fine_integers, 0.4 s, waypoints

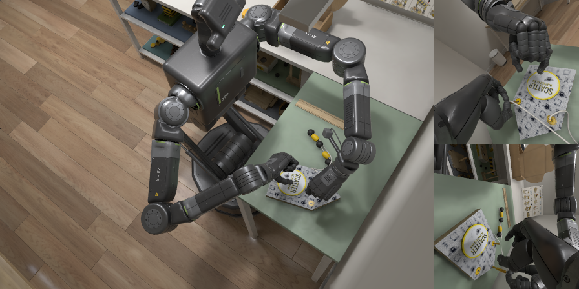R 416 -98 121, 55 27 -79, -45 90 0, 22, tips 15 21 124, 15 73 125, 6 43 74, -10 40 66, -21 39 60. L 514 -85 107, 0 0 -100, 26 96 0, 0, tips 18 -39 107, 20 -51 108, 7 -45 63, -10 -43 56, -22 -42 51. Base. Camera 674 -471 1283, -40 23 -89, 73 66 -16
41606,-9795,12057,-5699,24234,1968,2199,1511,2109,12434,1548,7290,12527,614,4325,7421,-968,4041,6641,-2091,3874,5993,51384,-8507,10687,-4192,-31099,-37,0,1785,-3916,10699,1967,-5134,10769,669,-4478,6277,-985,-4280,5591,-2163,-4152,5112,0,0,0

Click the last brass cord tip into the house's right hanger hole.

41612,-9754,12054,-5704,24233,1969,2204,1535,2058,12435,1543,7189,12571,620,4344,7387,-978,4044,6561,-2063,3866,5998,50767,-11103,8690,-4794,-31091,-34,0,1853,-4492,10390,2019,-4662,10516,670,-4460,6299,-1017,-4239,5611,-2121,-4144,5131,-2,-10,0
